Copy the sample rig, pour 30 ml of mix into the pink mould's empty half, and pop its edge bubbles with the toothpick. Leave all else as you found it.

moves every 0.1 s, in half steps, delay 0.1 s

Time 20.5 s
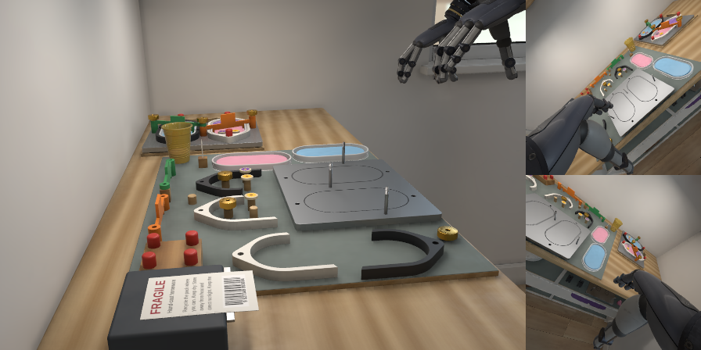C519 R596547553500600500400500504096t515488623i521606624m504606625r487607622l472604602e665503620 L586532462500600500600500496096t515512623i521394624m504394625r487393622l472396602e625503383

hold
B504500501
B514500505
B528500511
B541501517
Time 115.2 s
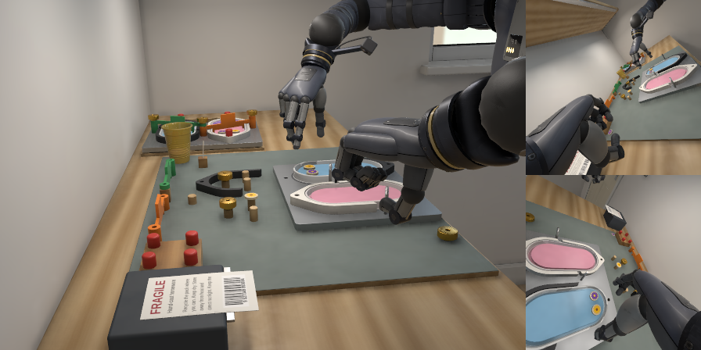C519 R519565493500600500444500417087t517494625i521603625m506590625r490540566l479539559e556510590 L528555381477591534551540424014t517473606i518434607m506456574r490460566l479461560e626516348

Ri501501500
R497500500t500507501i501494501m500496500
R482504492501496504500t500517501i500484501m500488500
R462508480505492509500t500516501i500486501m500488500
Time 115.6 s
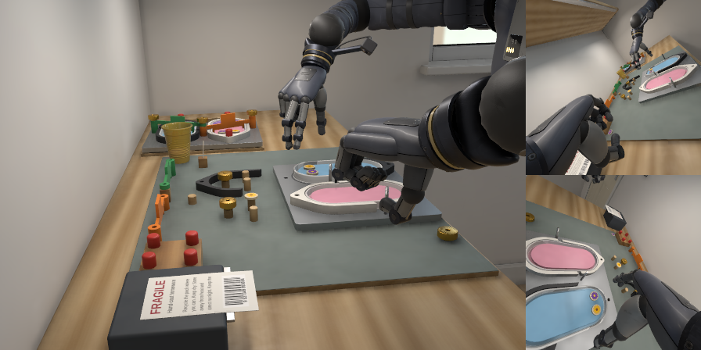C519 R519565493500600500444500417096t515490623i524604625m506604625r490540566l479539559e556510590 L528554381477591534551540424014t517473606i518434607m506456574r490460566l479461560e626516348

R441514469507488515500t500513500i500489500m500488500
R426516461509486516500t500514500i500488500m500488500
R420518456509484519500t500515500i500489500m500488500e466500437
R418518454509484519500t500513500i500489500m500488500
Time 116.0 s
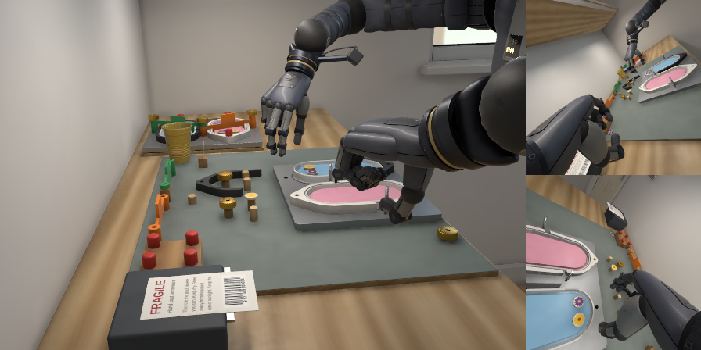C519 R507568487491600504451499413062t515510624i524586626m506588625r490540566l479539559e551512581 L528555381477591533551540424014t517473606i518434607m506456574r490460566l479461560e626516348

R418516457510484521500t500510500i500488500m500488500
R419516459509484519500t500508500i500488500m500488500
R428516462507484518500t500508500i500488500m500488500
R441516469506488516500t500502500i500494500m500495500
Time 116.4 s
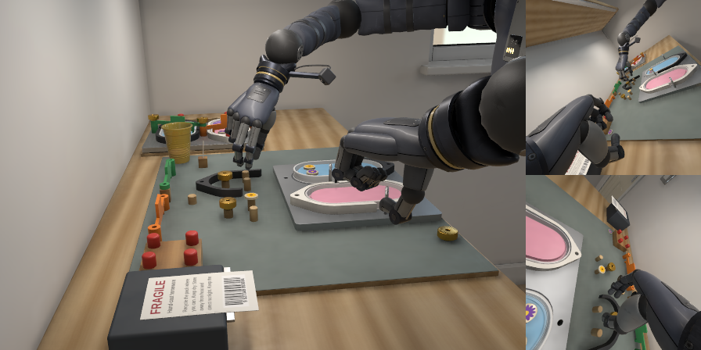C519 R486572477475596509464500407029t515525624i524569626m506570625r490540566l479539559e544514562 L528555381477591533551540424014t517473606i518434607m506456574r490460566l479461560e626516348

R458518478503492513500t500503500i500496500m500495500
R473518487502494509500t500500499m500499500
R486512493t500505499i500496499m500497499r500500498l500501499
R496506498t500499500i500499500m500499500r500500501l501500500
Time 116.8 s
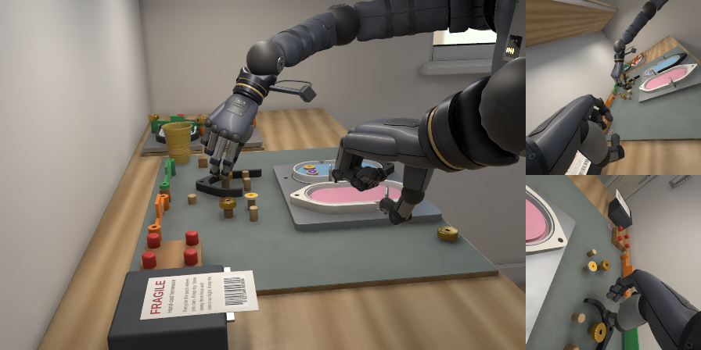C519 R478575473468594510470500405021t515529624i524563626m506565625r490540566l479539559e543516556 L528555381477591533551540424014t517473606i518434607m506456574r490460566l479461560e626516348

Rt500503499i500498499m500498499r500500499l500500499
Rt500500501i500501500m500499500r500500501l500500501
Rt500501500i500499500
Rt500503500i500499500m500498500r500501498l500501498
Rt500501500i500501500m500500501r500500501l501500500
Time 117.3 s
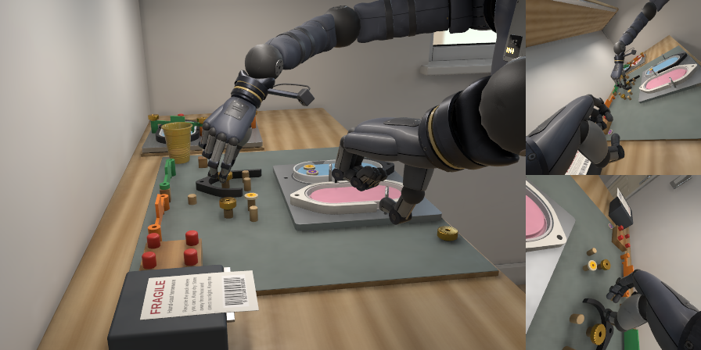C519 R478576473467594510470500405016t515531624i524561625m506563625r490540566l478539560e543517556 L528555381477591534551540424014t517473606i518434607m506456574r490460566l479461560e626516348

Rr500500501
R500500500m500501500l500500501
R500516500t500499500
R500534500e500510494
R498540501
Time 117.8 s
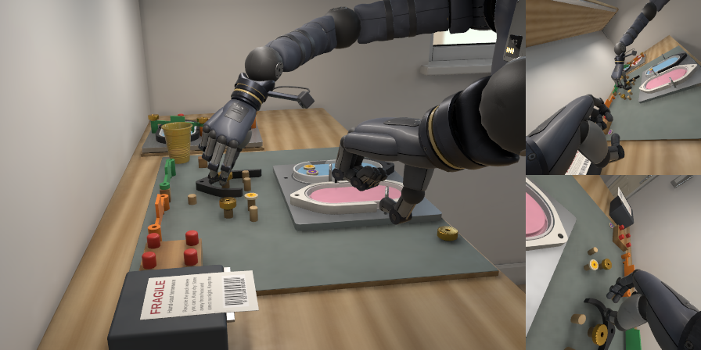C519 R478579473467594510470500405016t515531624i524563625m506563625r490540566l478540559e543517556 L528555381477591534551540424014t517473606i518434607m506456574r490460566l479461560e626516348

R498536501
R501524502
hold
hold
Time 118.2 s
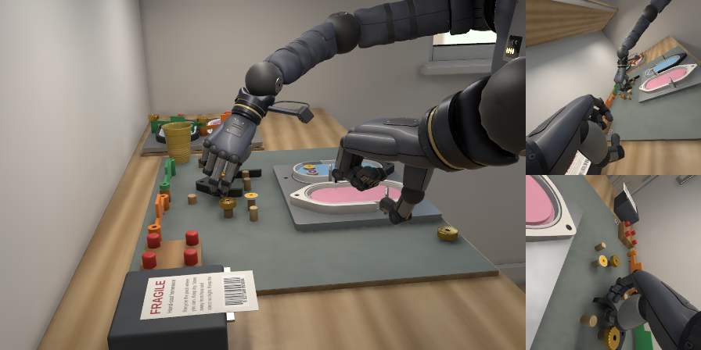C519 R477584473467594510470500405017t515531624i523562625m506563625r490540566l478540559e543520554 L528554381477591534551540424014t517473606i518434607m506456574r490460566l479461560e626516348

Rt500502500i500498500m500497500
Rt500504500i500497500m500495500
Ri500496500
Rt500503500m500495500
R500504503t500503500i500495500m500495500
